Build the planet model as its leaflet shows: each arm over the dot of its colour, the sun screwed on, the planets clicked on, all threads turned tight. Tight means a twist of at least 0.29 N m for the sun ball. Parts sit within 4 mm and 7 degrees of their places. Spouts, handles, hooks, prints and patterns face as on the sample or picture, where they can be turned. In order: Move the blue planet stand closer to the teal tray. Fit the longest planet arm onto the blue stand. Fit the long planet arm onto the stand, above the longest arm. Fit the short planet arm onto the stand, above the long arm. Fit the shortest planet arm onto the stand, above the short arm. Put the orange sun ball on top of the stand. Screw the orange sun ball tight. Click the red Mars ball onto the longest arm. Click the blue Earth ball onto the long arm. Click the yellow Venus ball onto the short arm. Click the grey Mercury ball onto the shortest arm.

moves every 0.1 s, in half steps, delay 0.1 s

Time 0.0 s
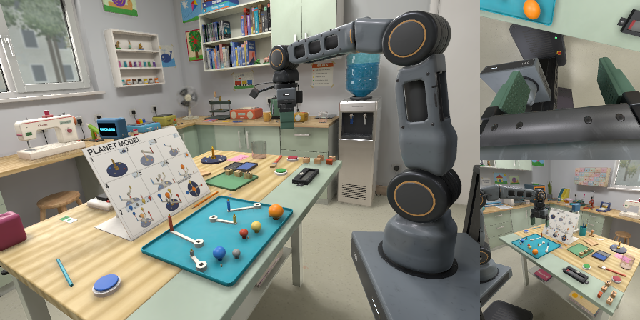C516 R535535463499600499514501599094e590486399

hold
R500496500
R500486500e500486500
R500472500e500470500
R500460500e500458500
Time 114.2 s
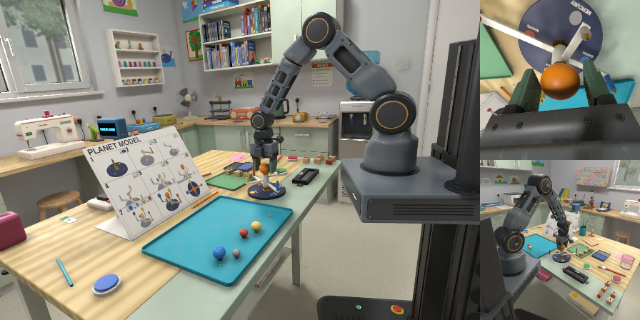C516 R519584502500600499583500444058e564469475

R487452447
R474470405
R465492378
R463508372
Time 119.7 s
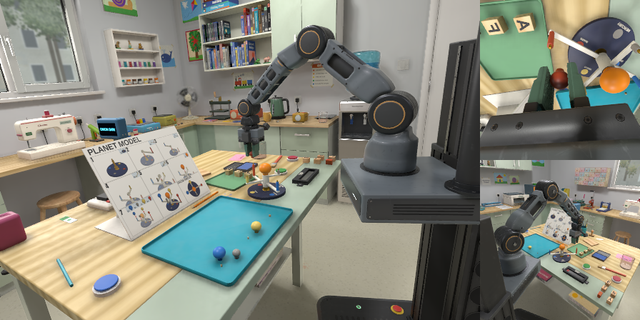C516 R508575527500600499584500446022e562475483

R500524518
R500512504
R500504500
hold
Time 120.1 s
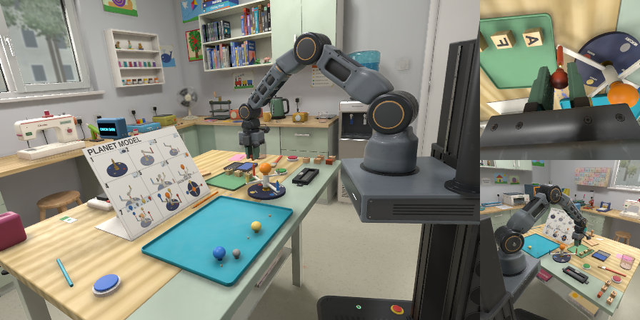C516 R509579531500600499584500446022e561479487

hold
R498502500
R498508498
R500512498
R500512500
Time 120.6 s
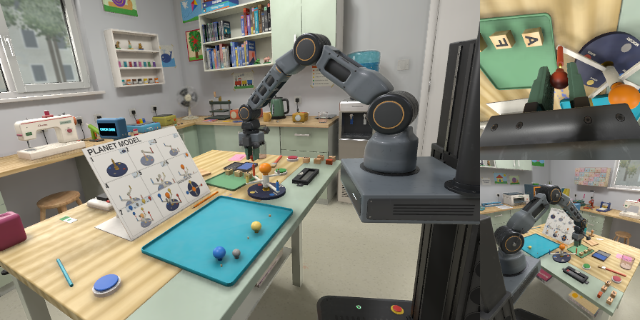C516 R508580531500600499584500446022e561480488

R500510500
R500512500
R500512500
R500508500
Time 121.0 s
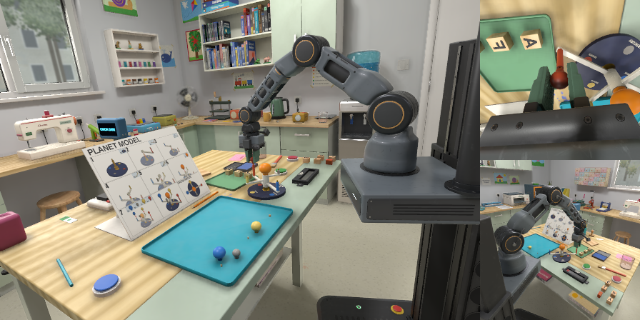C516 R508583531500600499584500446022e560481488

R500506500
R500504500
R500506500
R500508500
R500510500
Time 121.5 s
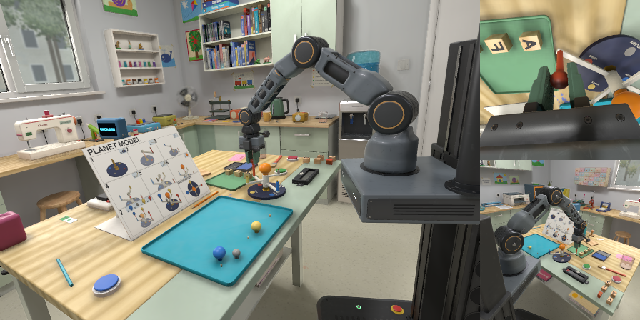C516 R508584531500600500584500446022e559482488

R500516500
R500518500
R500520500
R500522500
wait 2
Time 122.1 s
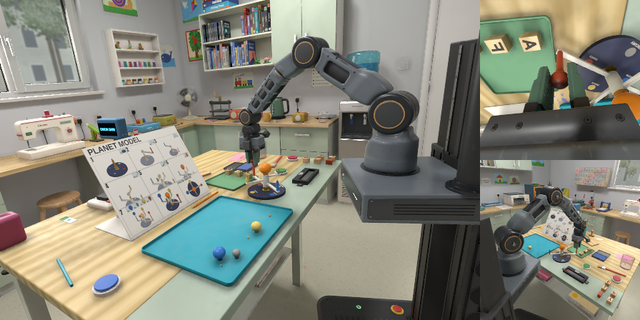C516 R508584531500600500584500446022e559482489

R500512500
R500502500500500500513
R500500500
hold
hold
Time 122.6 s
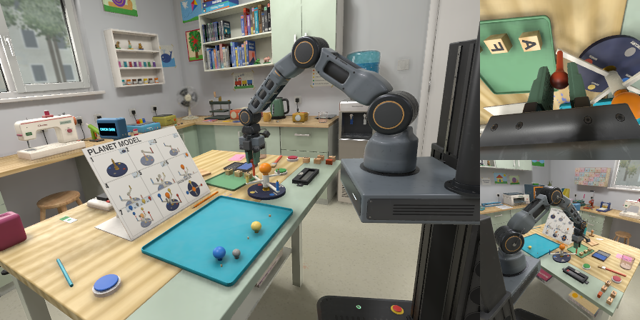C516 R509584531500600499584500446027e560482488

hold
hold
R500496498
R497478492
R494458477500502500514
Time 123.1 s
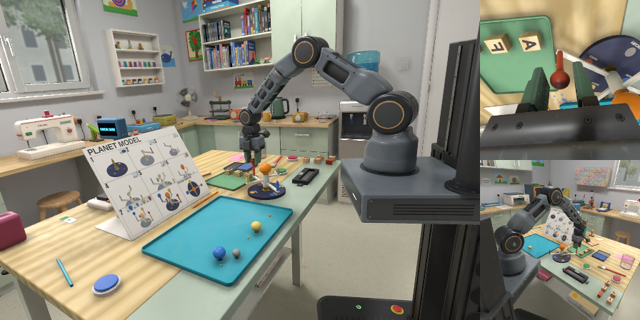C516 R508584531500600500584500446035e560482488

R487454441
R478462406500502500500
R472476383500502498500
R471488377498504498500
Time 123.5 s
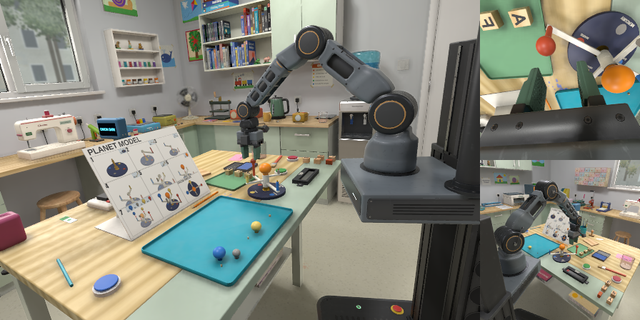C516 R506576519499600500584500445048e561475481

R471496373498504500500
R471502373500504502500
R471506373500504500500
R471510373498504500500
